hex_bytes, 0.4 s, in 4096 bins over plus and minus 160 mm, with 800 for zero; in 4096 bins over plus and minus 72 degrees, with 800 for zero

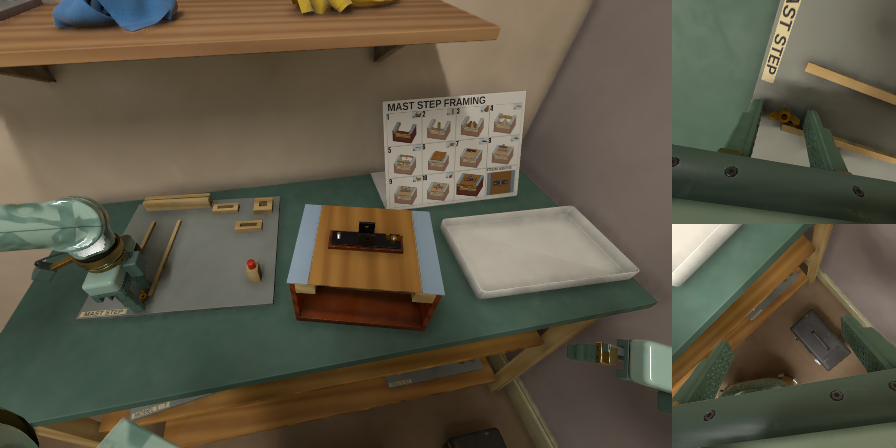R 412 447 145, 14 91 40, 94 1 -34, 110. L -394 526 308, 0 100 0, -21 0 98, 42. Base. Head 20 46. Camera 550, 0 72 69, 100 0 0

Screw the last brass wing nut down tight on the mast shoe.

8008008008008008000007FE7F9801800800800AD1800800800800800
